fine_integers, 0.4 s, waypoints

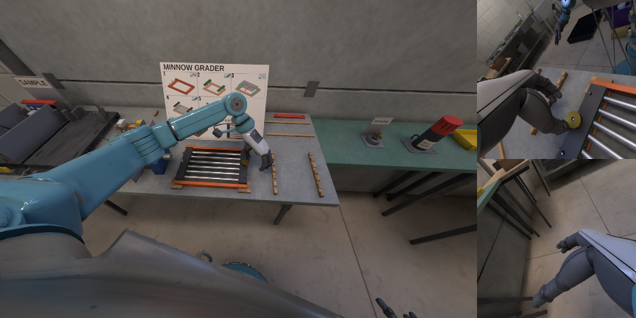R 212 -399 782, 84 22 -49, -1 -91 -42, 96, tips 15 -12 123, 21 106 124, 4 106 125. L 482 75 900, -3 0 -100, 25 97 -1, 47, tips 10 -14 125, 24 -75 126, 6 -76 126. Base. Head 18 52. Camera 135 24 1369, 58 19 -79, 32 -95 0
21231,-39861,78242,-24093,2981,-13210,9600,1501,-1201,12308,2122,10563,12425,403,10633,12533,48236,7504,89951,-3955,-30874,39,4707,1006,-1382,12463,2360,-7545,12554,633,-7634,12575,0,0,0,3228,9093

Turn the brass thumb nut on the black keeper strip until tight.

21193,-39864,78256,-24087,2978,-13219,9600,1500,-1198,12308,2123,10560,12426,403,10630,12534,46563,7584,89907,-2874,-31075,20,3745,1873,-2362,12356,2407,-7552,12553,629,-7642,12571,-8,12,1,3208,9091
